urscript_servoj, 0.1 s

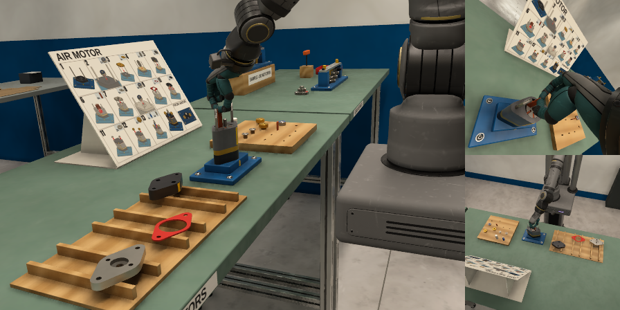R joints 87 -12 90 130 -38 21 72, 459 -21 124, 6 -4 -100, 83 -55 7, 0, tips 14 32 90, 16 44 91, 5 38 52. Torso joints 562. Base. Camera 50 783 306, 41 -86 -29, -91 -42 -5
servoj([1.5251, -0.2092, 1.5752, 2.2676, -0.6640, 0.3704, 1.2562])
rq_move(255)
set_thumb([0.014, 0.032, 0.090])
set_index([0.016, 0.044, 0.091])
set_middle([0.005, 0.038, 0.052])
set_torso([0.562])
set_base([0.000, 0.000, 0.0000])

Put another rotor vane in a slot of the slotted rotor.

servoj([1.5586, -0.2201, 1.6068, 2.2743, -0.6614, 0.3555, 1.2616])
rq_move(253)
set_thumb([0.015, 0.036, 0.089])
set_index([0.017, 0.039, 0.089])
